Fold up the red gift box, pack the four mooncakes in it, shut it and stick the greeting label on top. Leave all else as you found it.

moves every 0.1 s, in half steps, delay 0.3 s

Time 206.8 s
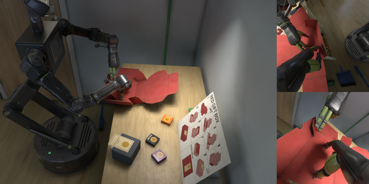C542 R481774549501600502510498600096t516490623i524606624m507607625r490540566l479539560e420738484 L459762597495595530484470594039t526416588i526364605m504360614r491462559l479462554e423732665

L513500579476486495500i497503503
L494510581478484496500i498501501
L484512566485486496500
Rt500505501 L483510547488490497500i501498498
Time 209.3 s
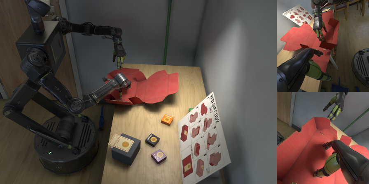C542 R479771549500600500519501598095t515494624i524606624m505603626r490540566l479539560e419739481 L469758614476596484446500584095t516504625i524395624m506393626r491460566l479461558e407730681

R500500529 L552482471466456534500
R501508519m500501500 L557492466460458532500
R499514510t500499500 L561504461454460531500
R498518501 L563510460452458530500
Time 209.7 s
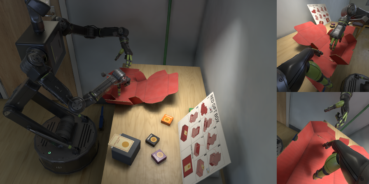C542 R478769554499600498523502597096t515489623i524606624m506606625r490540566l479539560e420738483 L478753608461581456424499565096t515512623i524394624m506393625r491460566l479461559e412732675

R498518499 L564512458453458528500
R499518498 L564514456451458528500
R499518498 L560514455453460526500
R497522497 L546514453463468521500
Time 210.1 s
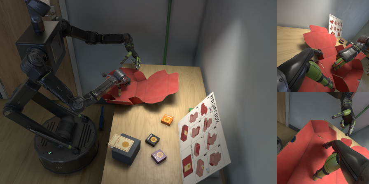C542 R479773556499600498523502597096t515488623i524606624m506606625r490540566l479539560e420740486 L494753597466545417407496535096t515512623i524394624m506393625r491460566l479461559e415742663

R497524497498500501500 L531510448473476515500
Rm499501501 L511506447485486508500
R497522497 L491502450495494503500
L475498464498498499500
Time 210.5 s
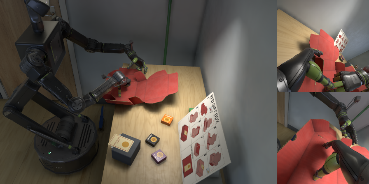C542 R479774556501600501522499597096t515487623i524606624m507605624r490540566l479539560e419740486 L504754588482516403402488516096t515512623i524394624m506393625r491460566l479461559e415748653

Rm499502502 L466496480
Rm498502502 L462490496e471506529
L457486505
Rt500502501m498503502 L454486508m500501500
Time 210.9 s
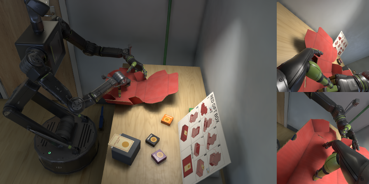C542 R479774556501600502522498597096t515487623i524606624m507605624r490540566l479539560e419741486 L502754579486510402402486513096t515512623i524394624m506393625r491460566l479461559e413752648

L455490506m500501500
L455496506
Rm498504501 L455502506m500501500
L457510507501500504500
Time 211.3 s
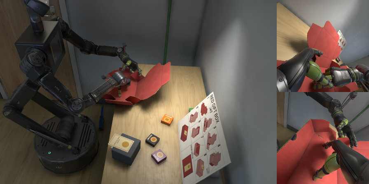C542 R479774556501600502522498597096t515487623i524606624m507605625r490540566l479539560e419741486 L492752579486511402402486512096t515512623i524394624m506393625r491460566l479461559e406754655

L461514506500500506500
Rm497504500 L471518506499500502500m499501500
L480520505499500496500
L491518502498500491500m498501500
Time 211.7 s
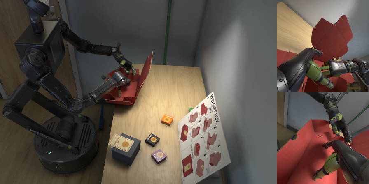C542 R479774556501600502522497597096t515488623i524606624m507606626r490540566l479539560e419741485 L482753580486511402402485512096t515512623i524394624m508393625r491460566l479461559e396755662

Rm498504500 L498512499496500491500
L502508501497500495500m497500500
hold
Rm498504501 Lt499500500m497500501
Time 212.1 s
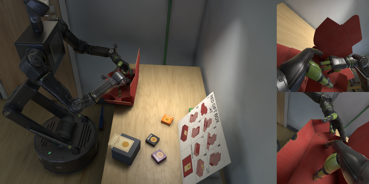C542 R479774556501600502522498597096t515488623i524606624m506606625r490540566l479539560e419741485 L478756581487511402401490512096t515512623i524394624m508394625r491460566l479461559e392757661

Rt501501501 Lt498500500
Rm498505501 Lt498493501i500510501m498508500
L504506499t499488501i500515501m499511499
L506506500502502501500t499487501i500514501m499511500
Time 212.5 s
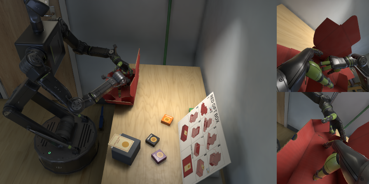C542 R479774556501600502522498597096t515488623i524606624m506606625r490540566l479539560e419741486 L478756581487511401401492512096t516512623i524394624m507394625r491460566l479461559e391758660

L506506500t499487500i500512500m500512500
L508506500502500501500t498488500i500512500m500512500
Rt501501501 Lt498487500i500511500m499512500
Rm498506500 L506504500502500501500t498488500i500512500m499512500
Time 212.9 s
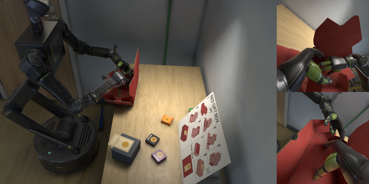C542 R479774556501600502522498598096t515488623i524606624m506606625r490540566l479539560e419741485 L479756581486512402401492513077t517500624i524410626m507405625r491460566l479461559e392758660

Rt502500500 L508504500t498489500i500512500m499512500
L508506500t498491500i500513500m499512500
L508506500501500498500t498491500i500513500m500512500
Rm498506500 L508504500502500499500t499490500i500506500m500512500
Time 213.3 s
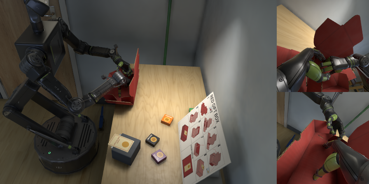C542 R479774556501600502522498598096t515488623i524606624m506606625r490540566l479539560e419741485 L480756581487513402401492512048t517485625i524425626m507420625r491460566l479461559e393757660

L506504500501500498500t499489500i500506500m500512500
Rt501500500 L506504500t499490500m499506500
L506502500499500496500t499495500m499505500
L506502500t499498499i500502499
